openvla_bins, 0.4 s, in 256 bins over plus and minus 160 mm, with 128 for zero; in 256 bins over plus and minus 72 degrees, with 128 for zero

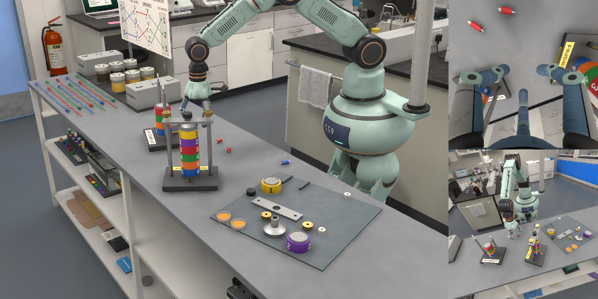R -88 -102 1665, 1 90 44, -46 39 -80, 51, tips 0 -34 147, 29 17 146, -29 17 146. Base. Camera 783, -2 -90 -44

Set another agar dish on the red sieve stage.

128 128 128 128 128 128 92 128 128 128 128 128 128 128 128 128 120 177 128
